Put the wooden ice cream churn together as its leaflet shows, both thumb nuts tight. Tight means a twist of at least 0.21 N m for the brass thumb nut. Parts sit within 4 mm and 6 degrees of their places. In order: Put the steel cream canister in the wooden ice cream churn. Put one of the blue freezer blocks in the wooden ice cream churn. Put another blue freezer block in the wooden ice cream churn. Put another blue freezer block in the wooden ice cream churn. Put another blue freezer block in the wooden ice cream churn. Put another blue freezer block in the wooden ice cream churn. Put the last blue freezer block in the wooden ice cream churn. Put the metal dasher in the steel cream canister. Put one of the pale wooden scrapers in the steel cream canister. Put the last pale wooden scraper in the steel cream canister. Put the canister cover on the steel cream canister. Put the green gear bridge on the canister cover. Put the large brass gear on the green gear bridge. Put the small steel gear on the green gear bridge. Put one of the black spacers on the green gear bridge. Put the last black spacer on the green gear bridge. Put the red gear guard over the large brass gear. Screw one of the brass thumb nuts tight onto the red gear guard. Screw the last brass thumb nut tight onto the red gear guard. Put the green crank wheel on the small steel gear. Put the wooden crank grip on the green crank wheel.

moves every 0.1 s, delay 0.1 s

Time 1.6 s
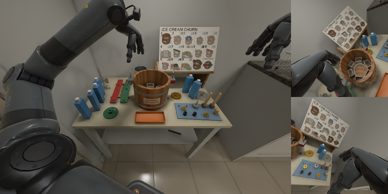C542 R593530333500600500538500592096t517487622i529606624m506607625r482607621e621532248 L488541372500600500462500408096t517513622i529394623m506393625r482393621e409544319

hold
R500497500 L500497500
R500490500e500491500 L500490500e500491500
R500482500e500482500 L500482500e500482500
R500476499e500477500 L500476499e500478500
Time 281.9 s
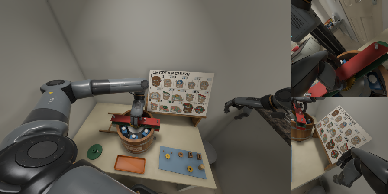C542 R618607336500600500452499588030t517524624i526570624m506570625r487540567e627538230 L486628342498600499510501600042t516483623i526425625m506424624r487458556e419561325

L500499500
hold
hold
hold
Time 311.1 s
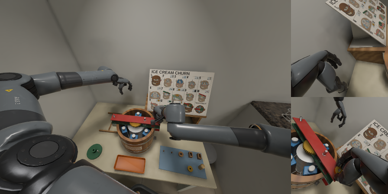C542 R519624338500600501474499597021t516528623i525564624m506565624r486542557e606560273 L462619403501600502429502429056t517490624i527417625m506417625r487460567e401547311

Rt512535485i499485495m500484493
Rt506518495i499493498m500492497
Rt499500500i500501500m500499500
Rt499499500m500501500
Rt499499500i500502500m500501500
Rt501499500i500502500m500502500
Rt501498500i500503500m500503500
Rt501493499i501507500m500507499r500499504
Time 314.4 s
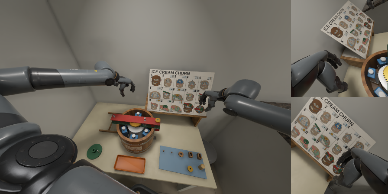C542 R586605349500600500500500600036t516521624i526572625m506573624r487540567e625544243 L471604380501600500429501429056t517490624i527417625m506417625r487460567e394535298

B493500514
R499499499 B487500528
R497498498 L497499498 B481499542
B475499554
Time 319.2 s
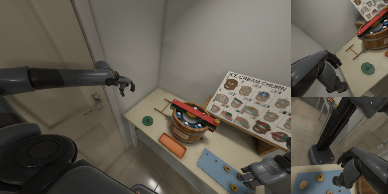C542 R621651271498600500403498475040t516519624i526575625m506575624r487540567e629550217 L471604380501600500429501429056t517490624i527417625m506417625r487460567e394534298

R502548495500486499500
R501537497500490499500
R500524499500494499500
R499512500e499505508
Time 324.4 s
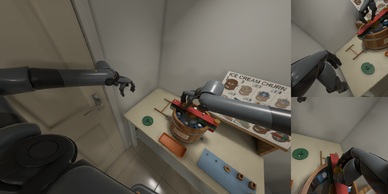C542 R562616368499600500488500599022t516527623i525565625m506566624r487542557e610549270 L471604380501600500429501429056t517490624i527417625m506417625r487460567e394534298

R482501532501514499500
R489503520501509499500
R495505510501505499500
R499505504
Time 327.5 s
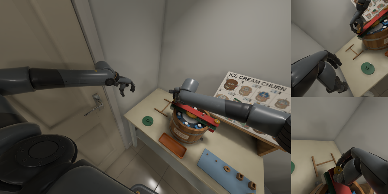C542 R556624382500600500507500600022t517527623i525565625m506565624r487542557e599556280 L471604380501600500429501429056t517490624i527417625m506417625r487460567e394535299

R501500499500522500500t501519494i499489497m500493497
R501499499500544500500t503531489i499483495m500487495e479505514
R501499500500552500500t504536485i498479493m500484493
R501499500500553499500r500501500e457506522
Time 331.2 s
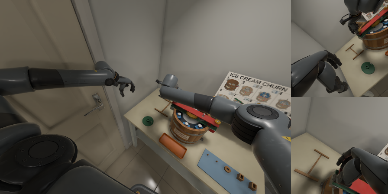C542 R550624384501600500571500570029t520526623i526570624m506571625r487540566e581557289 L471605379501600500429501429056t517490624i527417625m506417625r487460567e395534297

R513500478500494500500 L502498499
R518502479499494500500m500488497
R518501480498494501500m500485497 L501499498
R520501487499495501500i499491500m500488497
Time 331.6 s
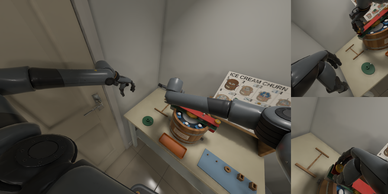C542 R555623377501600501564499577037t517524623i527580625m506573625r487540566e593555283 L471604379501600500429501429056t517490624i527417625m506417625r487460567e394534297

R520501498499494500500i499488499m500498500
R513500513499493500500i499492499m500502501 L499499499
R506501524500494500500i500499499m500504501
R495501524500494500500i500502500e484499510
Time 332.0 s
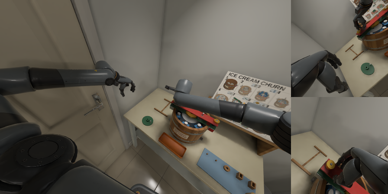C542 R562623381500600500555500583029t517523623i525568624m506569624r487540566e594556283 L471604380501600500429501429056t517490624i527417625m506417625r487460567e394534299

R486500518500493500500 L498501501
R480498513501493500500
R475499511501494501500t508505501
R470499505501494501500t511510501 L498501502
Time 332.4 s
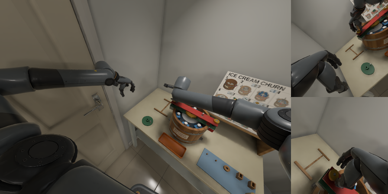C542 R557624387501600499547500588041t508513623i526570624m506571624r487540566e587557288 L471604380501600500429501429056t517490624i527417625m506417625r487460567e393535299

R473500496501494500500t511515500 L497502503
R485501485500494500500t504507499
R501500477500494500500t499500500
R514499478500494500500 L504497497
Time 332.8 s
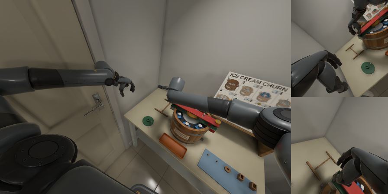C542 R549624382501600500538500592028t520526623i526570624m506571624r487540566e593556284 L471604379501600500429501429056t517490624i527417625m506417625r487460567e395534297

R521500484500494500500e524493484 L504498499
R529502488499495500500m500489498 L502500500
R527501489499495500500t499499500m500484497 L503499499
R528501495499495500500i499493499m500484496
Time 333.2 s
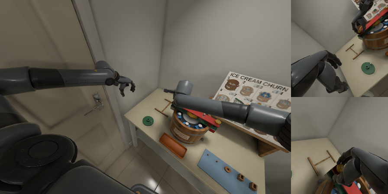C542 R557623377500600501529499596038t517524624i527580625m506576626r487540566e602554277 L471604379501600500429501429056t517490624i527417625m506417625r487460567e395535297

R522501505499494500500i499488499m500495499
R508500517500494500500i499491499m500501501 L499499498
R494500525500494500500i500498500m500504501 L496502501
R483501522500493500500i500501501 L495502502
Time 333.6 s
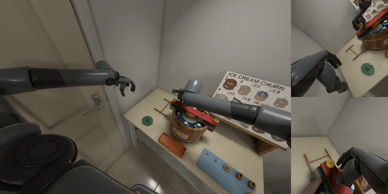C542 R562623382500600500520500598029t517523624i525568624m506568624r487540566e598555281 L471603380501600500429501429056t517490624i527417625m506417625r487460567e393535299

R478500513500493500500i500502500m500502500e484500511
R477499505501494500500e487498509
R472499500501494501500t508506500
R472499494501493501500t511511499i500501500 L497501501
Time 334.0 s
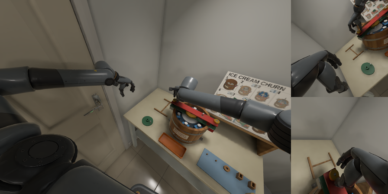C542 R555624387501600500510500600041t508513624i526570624m506570624r487540566e592555284 L470604380501600500429501429056t517490624i527417625m506417625r487460567e393534299

R477500487500493500500t510514499
R493501481500494499500t503506499
R509500478500494500500t499500500 L503499499
R521500483500494501500t497498500 L506498497
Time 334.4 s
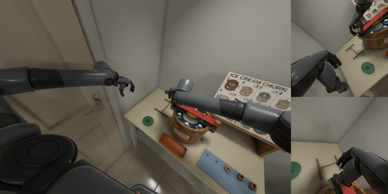C542 R549624379501600500499500600028t519526623i526571624m506570624r487540566e600554279 L471605379501600500429501429056t517490624i527417625m506417625r487460567e395534297

R526500492500494501500e515493489 L505499499
R532502498499496499500m500492498e512492490
R530502501499496499500m500485497 L502500500
R528502506499495500500t500499501i499494500m500485497
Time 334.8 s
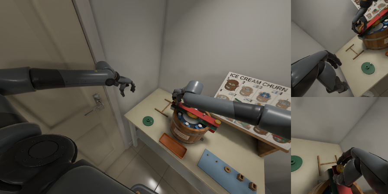C542 R558623377500600501489499599038t517524623i526579625m506577626r487540566e605552275 L472605380501600500429501429056t517490624i527417625m506417625r487460567e395535298

R520501512500495500500i499489499
R503500518500494500500i499490499m500500501
R486500522500493500500i500498500m500503501 L497500500
R476500516500493499500i500501500m500504501 L494502501
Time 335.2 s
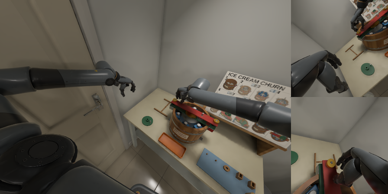C542 R562624385499600500480500598029t517523624i525569624m506567624r487540566e597553281 L471604380501600500429501429056t517490624i527417625m506417625r487460567e393535299

R474500505500494499500 L495501501
R476499496500494500500 L499499499
R474499491500493501500t507506499
R479499494t510511499
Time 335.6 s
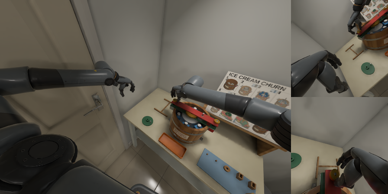C542 R553624386501600500470501595041t510513624i526570625m506571625r487540566e594554283 L470604380501600500429501429056t517490624i527417625m506417625r487460567e393534298

R488499500t509514499
R496500502500500500500t505512498
R502501500t501504500
R505500497t497498500e502497499 L504499499
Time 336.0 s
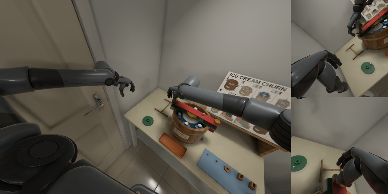C542 R550624384501600500467500595027t520527623i526570625m506571625r487540566e596554282 L471604379501600500429501429056t517490624i527417625m506417625r487460567e395534298

R502500489e507494496 L504499499
R497500480t497496501
R502500479 L500500500
R511500484
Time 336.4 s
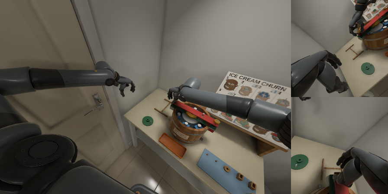C542 R549624379500600500468500595031t517523624i526570625m506571625r487540566e600552279 L471604380501600500429501429056t517490624i527417625m506417625r487460567e394535299

R518501493 L501499499
R523502501m500496499 L500500499
R529502506m500491498 L500500500
R529502506m500486497 L503499500
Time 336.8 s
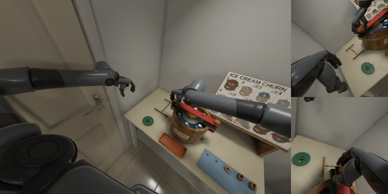C542 R557624378500600501466499594038t517522624i526574625m506580626r487540566e604552276 L471605379501600500429501429056t517490624i527417625m506417625r487460567e395535298

R526502510m500486497
R518502515i499489499
R500500518i499490499m500501501
R484499519i500498500m500503501e478502517 L498501500
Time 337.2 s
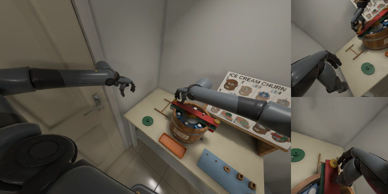C542 R563625383500600500468500595030t517522624i526570625m506566624r487540566e599554280 L471604380501600500429501429056t517490624i527417625m506417625r487460567e394535299

R476500512i500501500m500504501e483500511
R475499502e491498506 L496500500
R477500494e497498502
R475500490t507506499e499497501 L500499498
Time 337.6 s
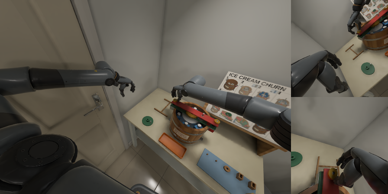C542 R555625386501600500468501595038t509516624i526570625m506570625r487540566e595553282 L471604380501600500429501429056t517490624i527417625m506417625r487460567e394534298

R477499486t510511499
R484499481t509514499
R499500480500500500500t503506499
R515501483t499500500 L502500500
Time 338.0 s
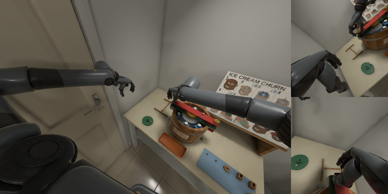C542 R549624379501600500467500595029t519525623i526570625m506571625r487540566e600551279 L471604379501600500429501429056t517490624i527417625m506417625r487460567e395534298

R524501491 L505499499
R525500499 L504499499
R529502505m500493498
R528503507499502500500m500486497 L502500500
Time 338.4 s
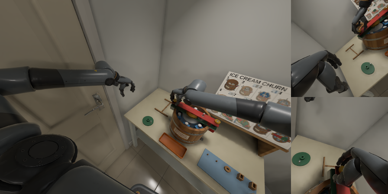C542 R556624377500600501466499594037t518524623i526572625m506582627r487540566e604551276 L471604380501600500429501429056t517490624i527417625m506417625r487460567e395535298

R526502510m500486497e497501503 L504499499
R518502514t499499500i499490499e489500510
R501501518i499490499m500501500e483504513
R484499519i500498500m500503501e479505516 L498500500
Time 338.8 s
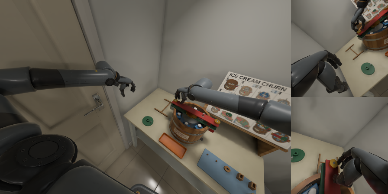C542 R563625383500600500468500595029t517523623i526570625m506567624r487540566e598552280 L471604380501600500429501429056t517490624i527417625m506417625r487460567e394535299

R475500512i500501500 L495501501
R475499503 L495500500
R477500494501499500500
R474499490t507506501
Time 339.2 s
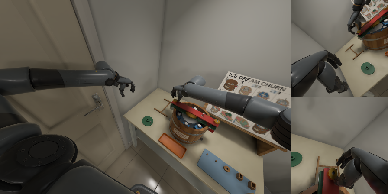C542 R556625387501600500468501595037t509516623i526570624m506570625r487540566e595552282 L471605379501600500429501429056t517490624i527417625m506417625r487460567e394534298

R477499485t511511500 L498500500
R483500481t510514500
R499501481t503506499
R514501483t499500500e517493487 L502500499
